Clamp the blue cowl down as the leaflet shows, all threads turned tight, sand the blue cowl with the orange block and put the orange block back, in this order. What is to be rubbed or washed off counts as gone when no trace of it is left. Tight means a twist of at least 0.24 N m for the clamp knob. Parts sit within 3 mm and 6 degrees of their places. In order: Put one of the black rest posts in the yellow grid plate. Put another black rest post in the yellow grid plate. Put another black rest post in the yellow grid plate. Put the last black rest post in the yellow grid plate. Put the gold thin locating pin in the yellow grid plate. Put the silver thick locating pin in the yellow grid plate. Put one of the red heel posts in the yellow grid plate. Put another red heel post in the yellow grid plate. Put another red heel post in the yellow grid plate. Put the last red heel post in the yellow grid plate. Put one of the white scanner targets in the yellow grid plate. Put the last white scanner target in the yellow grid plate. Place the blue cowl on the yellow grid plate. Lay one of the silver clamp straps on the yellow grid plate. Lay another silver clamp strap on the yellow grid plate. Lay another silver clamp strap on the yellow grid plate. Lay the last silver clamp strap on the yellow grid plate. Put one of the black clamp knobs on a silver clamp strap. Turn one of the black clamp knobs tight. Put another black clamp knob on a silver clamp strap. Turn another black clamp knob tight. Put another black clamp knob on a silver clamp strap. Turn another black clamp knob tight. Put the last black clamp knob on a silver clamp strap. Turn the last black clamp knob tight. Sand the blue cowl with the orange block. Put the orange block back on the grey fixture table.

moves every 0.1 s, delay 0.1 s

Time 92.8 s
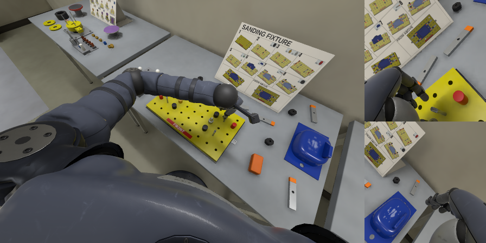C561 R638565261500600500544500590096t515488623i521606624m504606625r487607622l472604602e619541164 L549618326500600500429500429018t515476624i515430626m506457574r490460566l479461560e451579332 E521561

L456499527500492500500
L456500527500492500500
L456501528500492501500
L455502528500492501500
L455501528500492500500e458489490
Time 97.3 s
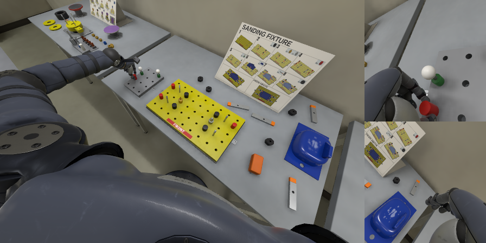C561 R638564261500600500544500590096t515488623i521606624m504606625r487607622l472604602e619541164 L428634402500600500498500400007t515469623i516437625m507456570r491460562l479460556e389564310 E521561

L503476497500503500500m500500497l500500498
L512470489500507500500m500500497r499500497l500500498
L522470480500511500500
L531476473500513500500t502486496m500500497r500499498l500499498
L536484468499514500500
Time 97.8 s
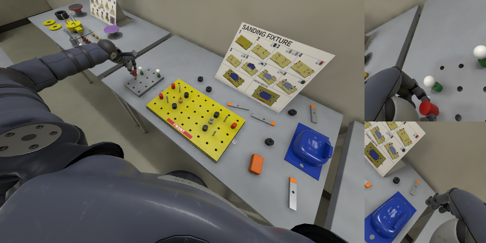C561 R638564261500600500544500590096t515488623i521606624m504606625r487607622l472604602e619541164 L435621396500600501485501401007t515469624i515438625m507456566r490460558l479460553e385559306 E521561

L539489466499514500500
L540491466500514500500m500499498r499499499l500499499
L539493466500514500500
L539494465499514500500
L540494465499514500500t502487496r500499499e503498505
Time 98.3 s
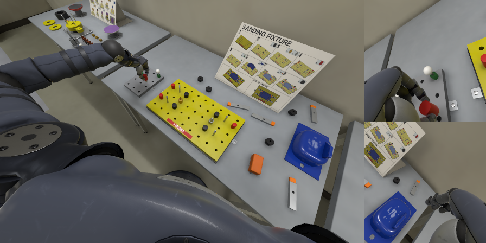C561 R638564261500600500544500590096t515488623i521606624m504606625r487607622l472604602e619541164 L456615377499600501460500409007t515469624i515437625m507455563r490458557l478459551e384558304 E521561

L540495465499514499500
L540495466500514499500
L540496466500515500500
L540496465499515500500
L540496465499514500500
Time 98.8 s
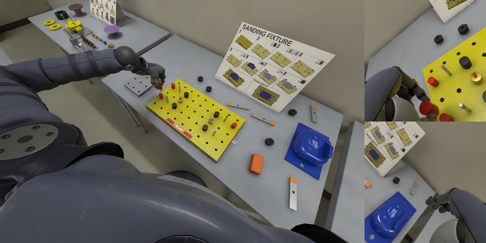C561 R638564261500600500544500590096t515488623i521606624m504606625r487607622l472604602e619541164 L478612358500600501436500423008t515469624i515437625m507455562r490458556l478459551e389559310 E521561

L540497466500514500500
L540497466500514499500
L540497465499514499500
L540498465499514500500e528510521
L540498465500514500500e533509522
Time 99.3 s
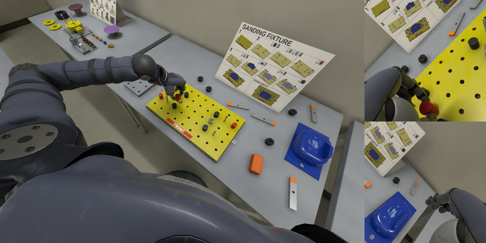C561 R638564261500600500544500590096t515488623i521606624m504606625r487607622l472604602e619541164 L500611338500600500418500443008t515469624i515437625m507455562r490458556l478459551e401566320 E521561

L540498465500514500500e536510521
L540499466500514500500e539511520
L540499466500514500500e542509519
L539500465500514500500
L539501465499514499500
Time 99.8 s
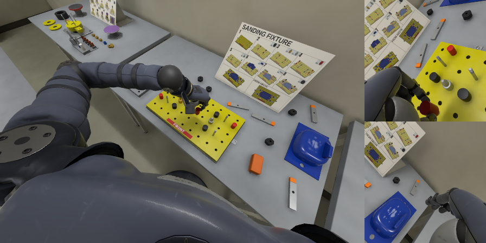C561 R638564261500600500544500590096t515488623i521606624m504606625r487607622l472604602e619541164 L523610319500600500406500467008t515469624i515437625m507455562r490458556l478459551e424571331 E521561

L540503465499514499500
L539505466500514500500
L537511468500514500500
L533517471500513499500
L520523481500510499500
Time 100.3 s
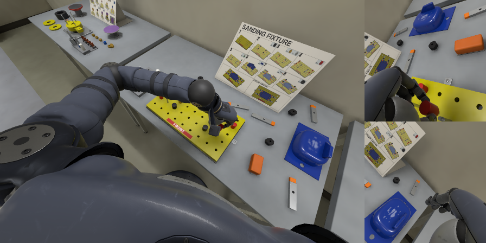C561 R638564261500600500544500590096t515488623i521606624m504606625r487607622l472604602e619541164 L544614300499600500400499494008t515469624i515437625m507455562r490458556l478459551e449578333 E521561

L508526492500506499500
L501526499500503499500e498510495
L499522500
L499512500
L500504500
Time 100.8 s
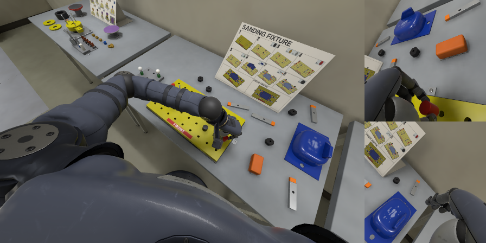C561 R638564261500600500544500590096t515488623i521606624m504606625r487607622l472604602e619541164 L548627296500600500400500502008t515469624i515437625m507455562r490458556l478459551e450583330 E521561

hold
hold
hold
L499500500
L500502500
L500504500t500487496i502514495r500499500
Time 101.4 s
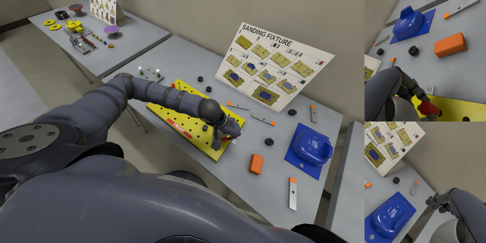C561 R638564261500600500544500590096t515488623i521606624m504606625r487607622l472604602e619541164 L548628297500600500400500502008t515469624i515437625m507455562r490458556l478459551e450584330 E521561

L500505499
L499506500
L499505500
hold
L500500500
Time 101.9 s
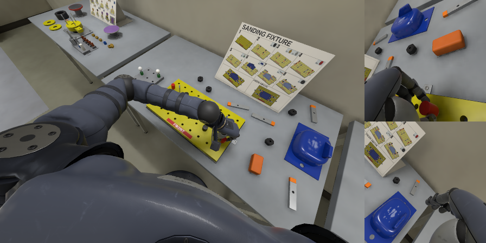C561 R638564261500600500544500590096t515488623i521606624m504606625r487607622l472604602e619541164 L548630297500600500400500502008t514469624i515438625m507455562r490457556l478459551e449585330 E521561

hold
hold
L500503500
L500507500t501490498i502510497
Lt501497499i501504499
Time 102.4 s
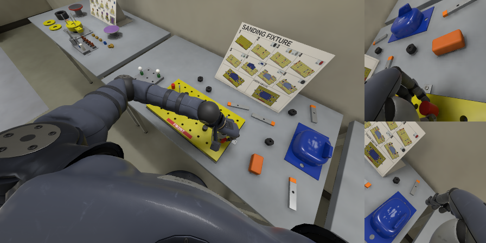C561 R638564261500600500544500590096t515488623i521606624m504606625r487607622l472604602e619541164 L548632297500600500400500502008t514469624i515438625m507455562r490457556l478459551e449586329 E521561

Lt500501500i500499500
L500500500t500502500i499498500
Lt500503500i500497500
Lt500503500i500497500
hold
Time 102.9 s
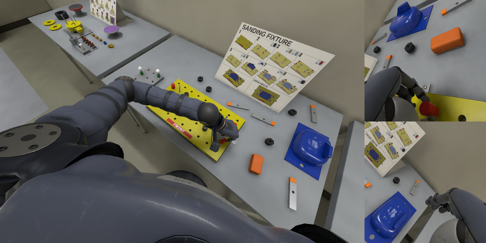C561 R638564261500600500544500590096t515488623i521606624m504606625r487607622l472604602e619541164 L548632297500600500400500502014t514473624i515434625m507455562r490457556l478459551e449586329 E521561

Lt501502500i500497500m500501505r500502503l500501501
Lm500501506r500503504l501502505
Li500498500m499499507r500502506l500501504
L500499500t500501500m499500506l500501503
Lm500500502l500500502
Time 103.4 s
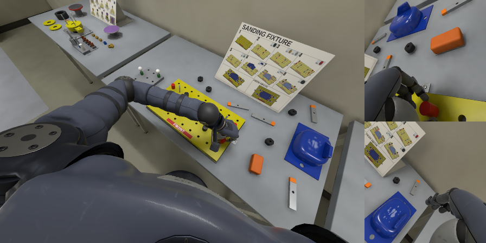C561 R638564261500600500544500590096t515488623i521606624m504606625r487607622l472604602e619541164 L548632297500600500400500502017t515475624i515431625m506456571r490460562l478460556e449586329 E521561

L500497500t500503500i500498500m500500502r500500502
L499487500m500500502r500500502l501500502
L498476501500499500500r500500502
L494471509499497501500m500500502r500500502l500500502
L487472517497495501500m500500502r500500502l500500502
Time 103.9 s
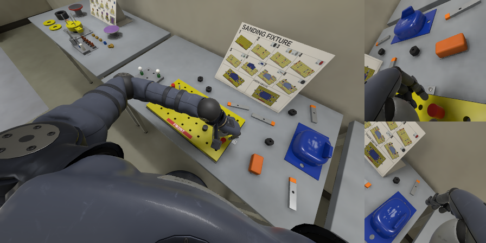C561 R638564261500600500544500590096t515488623i521606624m504606625r487607622l472604602e619541164 L546623298500600500400500500020t515477624i515429625m506456573r490460565l479461558e449581331 E521561

L478479529495492500500
L470486539495491499500
L467492543495491499500e454485497
L467495543495491500500e457485495
L468496544495490500500e460487492
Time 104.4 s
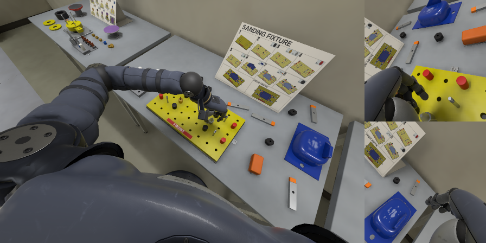C561 R638564261500600500544500590096t515488623i521606624m504606625r487607622l472604602e619541164 L530615321502599489402500482020t515477624i515429625m506456574r490460566l478461559e427573331 E521561

L468497543495491499500
L467498543496491499500
L466499543496490499500
L467499544495491499500
L467500544495491498500
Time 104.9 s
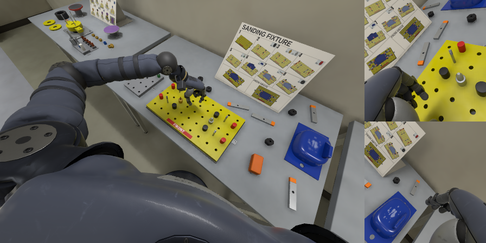C561 R638564261500600500544500590096t515488623i521606624m504606625r487607622l472604602e619541164 L512614345507598481406500465020t515477624i515429625m506456574r490460566l478461559e410569325 E521561

L467501543496490498500
L467501543496490498500
L467500543496491498500
L467500543496491498500e493496496
L467501543496491498500e496496498
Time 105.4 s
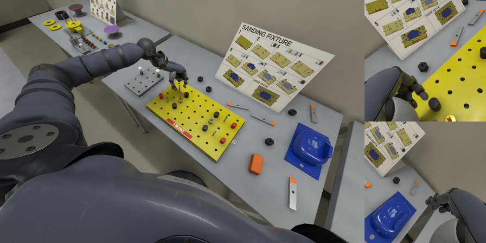C561 R638564261500600500544500590096t515488623i521606624m504606625r487607622l472604602e619541164 L495615366514596476414500450020t515477624i515429625m506456574r490460566l478461559e402567321 E521561

L466502543496491498500e499498500
L466502543496490498500
L467502543497490497500
L467504542497491497500
L467505542496491497500
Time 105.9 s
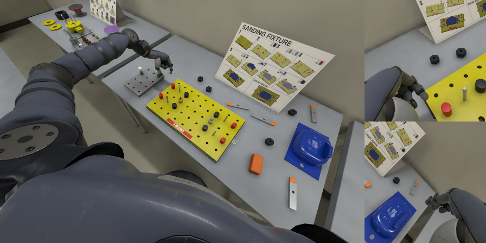C561 R638564261500600500544500590096t515488623i521606624m504606625r487607622l472604602e619541164 L477616390524593472424500435020t515477624i515429625m506456574r490460566l478461559e405567322 E521561

L468507542497491497500
L470511539497491498500
L479517527498493498500
L489519514499495499500
L495513505
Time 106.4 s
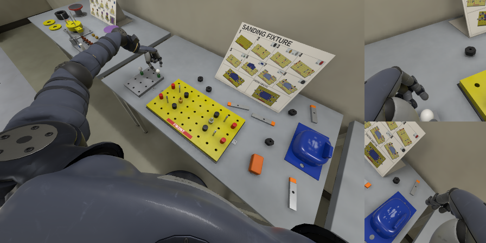C561 R638564261500600500544500590096t515488623i521606624m504606625r487607622l472604602e619541163 L464623406533590470434500425020t515477624i515429625m506456574r490460566l478461559e416571327 E521561

L498504502
hold
hold
L500509500
L500518500
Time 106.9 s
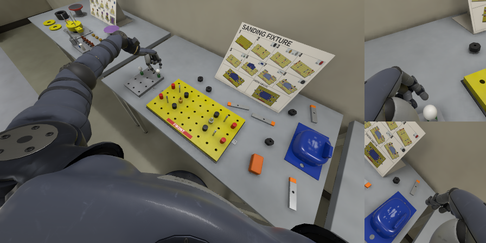C561 R638564261500600500544500590096t515488623i521606624m504606625r487607622l472604602e619541164 L464625407533590471434500425020t515477624i515429625m506456574r490460566l478461559e417572328 E521561

L501522499
L500520499t500497500i500503500
L500515500t500496500i500504500
L500510500
L500505500t500500501i500501500
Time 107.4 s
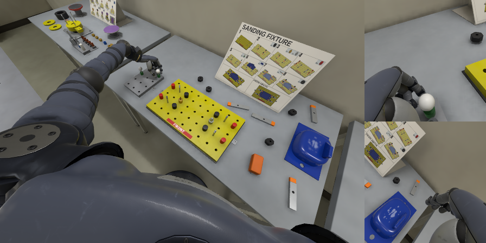C561 R638564261500600500544500590096t515488623i521606624m504606625r487607622l472604602e619541164 L464635407533590471434500425015t515474624i516432625m506456574r490460566l478461559e422576328 E521561

Lt500497500i500504500m500500499r500500499
L500500500t500499500i500502500m500501500r500501500
Lt500497499i500503499m500500499r500500499
Lt500492498i500508498m500500498r500500498l501500498
Lt500496500i500503500m500499500r500500501l501500500
Li500503501m500500501r500500501
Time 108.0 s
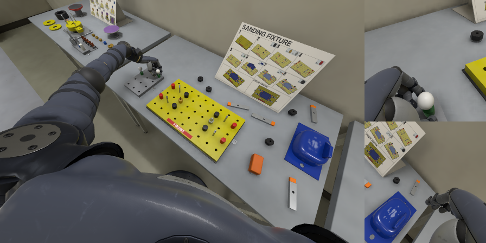C561 R638564261500600500544500590096t515488623i521606624m504606625r487607622l472604602e619541164 L464635407533590471434500425007t515469623i516437624m506457572r490460565l479461558e422576328 E521561

Lt500498500i500502500m500500501r500500501
Lt501492497i501508497m500500497r500500497l500500497
L500498500t501488496i502511495l500500497
L501488499500501500500i502510496m500500497r500500497
L502477495500503500500t501487496i502512496m500500497r500500497l501500498e486489498
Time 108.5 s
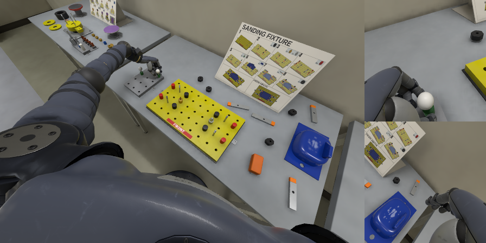C561 R638564261500600500544500590096t515488623i521606624m504606625r487607622l472604602e619541163 L464633407532590471434500425006t515468623i516438624m506456571r490460563l479461557e421575328 E521561

L507475481500508500500m500500497l501499498e476489493
L512478467500512499500t501487497m500500497r500500497l500499498e470492488
L516481458500515499500m500500497r500500497l500500498
L517483454500516500500
L518485453499517500500i501513496m500500497r500499497l500500498
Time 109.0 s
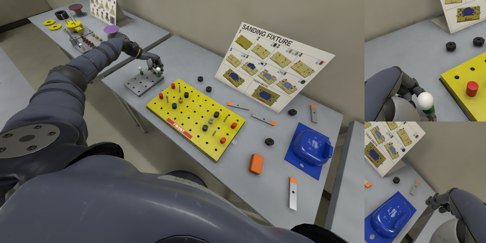C561 R638564261500600500544500590096t515488623i521606624m504606625r487607622l472604602e619541164 L470622389525590465419500442006t515468624i516438624m506456566r490460559l479460554e406570322 E521561

L519486453499517499500
L519487453499517499500
L518488453499517500500m500499498r499499499l500499499
L518488453499516500500
L519490452499516500500e494496496
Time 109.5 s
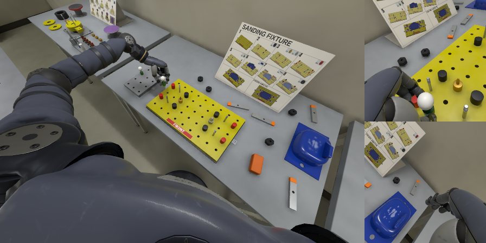C561 R638564261500600500544500590096t515488623i521606624m504606625r487607622l472604602e619541164 L479615365514590459406500467006t515468624i515438624m507456563r490459557l478459552e399569318 E521561

L519492452499517499500r500498499l500499499e496495498
L519495452499517499500
L519501453500516500500
L518509454500516500500
L515522463499516500500
